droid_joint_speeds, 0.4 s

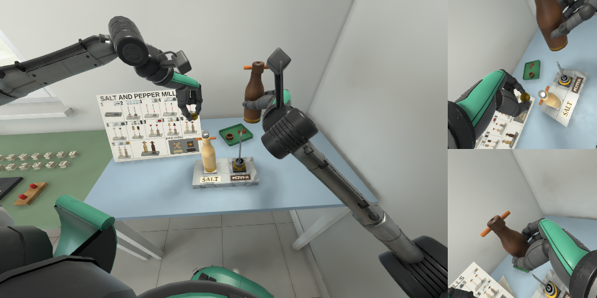R joints 51 13 -56 120 -8 -82 126, 512 96 331, 57 74 -35, 80 -60 4, 47, tips 15 14 124, 21 75 125, 4 75 125, -13 73 121, -28 90 109. L joints 117 82 -96 125 81 -71 35, 447 269 290, -1 0 -100, -98 18 0, 9, tips 15 -30 124, 15 -65 126, 7 -45 63, -10 -43 56, -22 -41 51. Torso joints 290. Base. Head 21 40. Camera 113 31 529, 66 28 -70, 36 -93 -3

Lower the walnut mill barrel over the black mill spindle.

[-0.09, -0.01, -0.24, -0.11, -0.21, 0.12, 0.21, 0.67, 0.000, 0.000, 0.000, 0.000, 0.000, 0.000, 0.000, 0.000, 0.000, 0.000, 0.000, 0.000, 0.000, 0.000, 0.000, -0.12, -0.10, -0.03, -0.48, 0.64, 0.27, -1.33, 1.00, 0.000, 0.000, 0.000, 0.000, 0.000, 0.000, 0.000, 0.000, 0.000, 0.000, 0.000, 0.000, 0.000, 0.000, 0.000, 0.001, 0.000, 0.000, 0.000, 0.00, 0.00]
